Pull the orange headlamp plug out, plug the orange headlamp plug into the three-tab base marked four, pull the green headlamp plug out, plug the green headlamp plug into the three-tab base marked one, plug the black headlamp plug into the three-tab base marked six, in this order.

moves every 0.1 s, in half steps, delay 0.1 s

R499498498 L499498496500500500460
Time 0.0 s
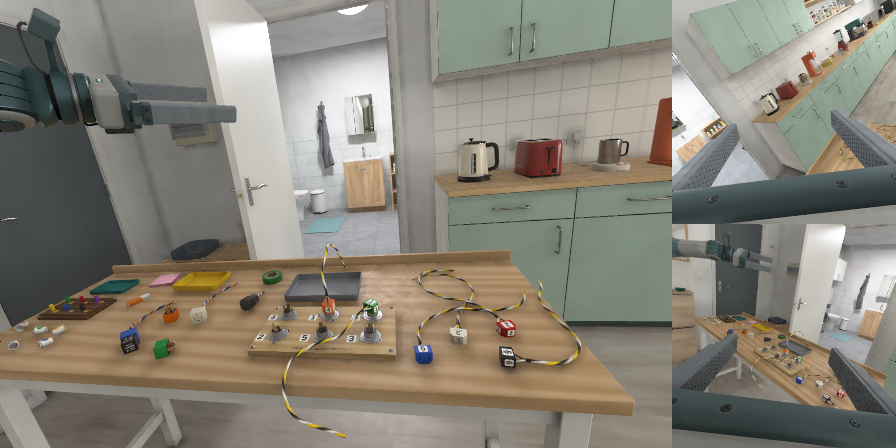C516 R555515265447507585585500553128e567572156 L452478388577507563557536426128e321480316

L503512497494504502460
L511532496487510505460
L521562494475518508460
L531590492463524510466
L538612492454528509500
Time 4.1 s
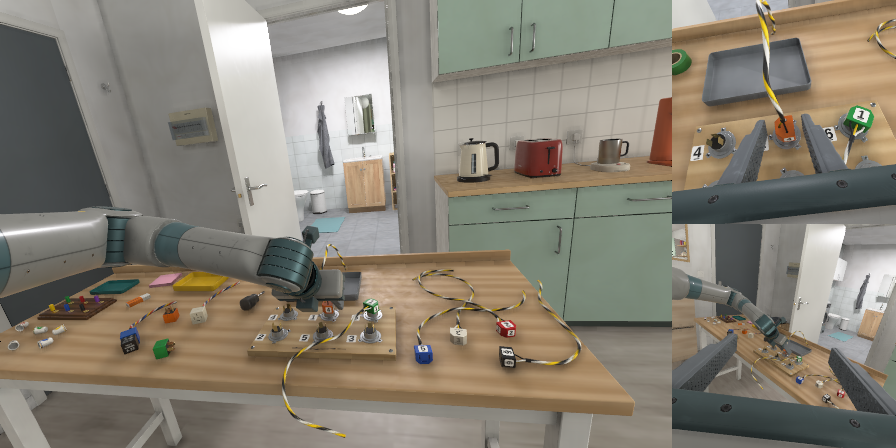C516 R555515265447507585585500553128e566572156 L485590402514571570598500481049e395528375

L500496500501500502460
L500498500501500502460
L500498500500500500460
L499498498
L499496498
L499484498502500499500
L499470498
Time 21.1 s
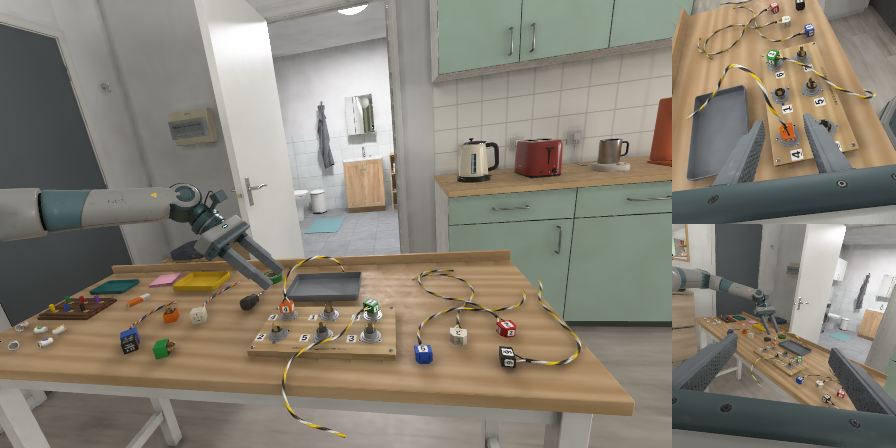C516 R555514265447507585585500553128e567572156 L457569404567573487473507404054e349510357

L531416479547546516500
L537434479549548515500
L539448478551550515500
L543460477551552515500
L545468478550552517500
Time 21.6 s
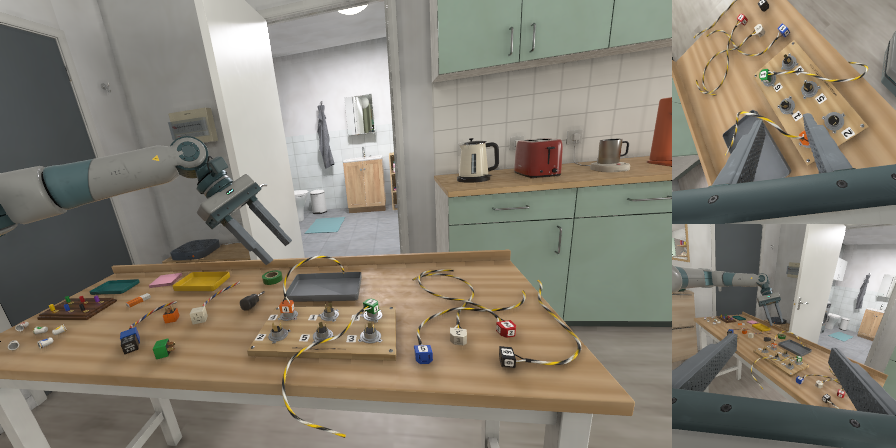C516 R555515265447507585585500553128e567572156 L464554401555583493442533426054e354508360

L547478477550550517500
L548482479551550515500
L548490479551550515500
L550494478551550515500
L552500480551550515500
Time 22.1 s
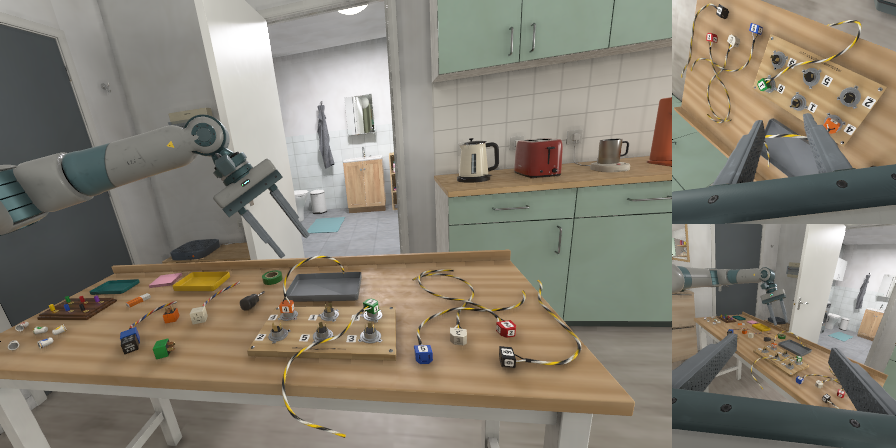C516 R555515265447507585585500553128e567572156 L473551397545589506417545467054e363506365

L552504480551550515500e549486522
L552512480549550515500
L553516481551550515500
L555524481551550515500
L557530482551550515500
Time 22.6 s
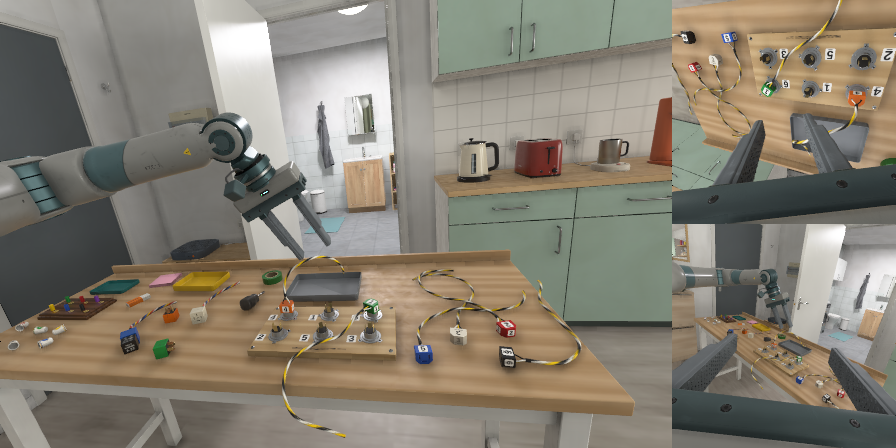C516 R555515265447507585585500553128e566572156 L485553393541588523409538515054e372504370

L558540484549550515500
L561550485549550515500
L561566487549548515500e559510518
L561584491546546514500
L559606496541540512500
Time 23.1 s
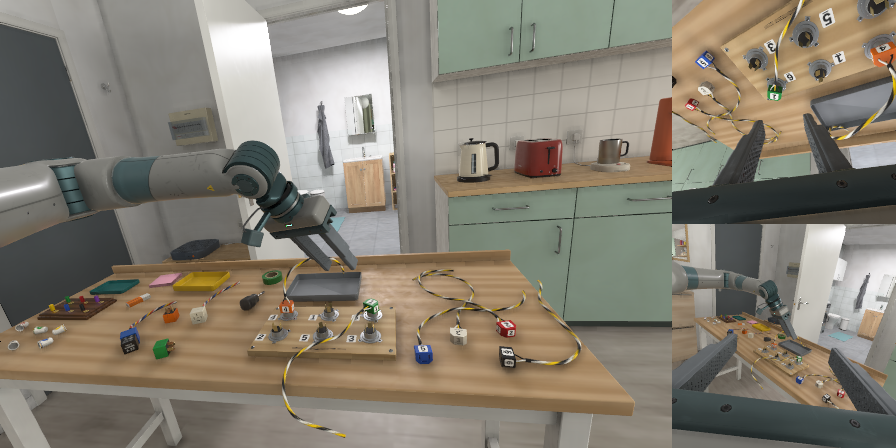C516 R555515265447507585585500553128e566572156 L497564391543582539419515556054e383505374

L553620503531532509500
L544618515519520505500
L539602523
L532576526
L524554523e534514506
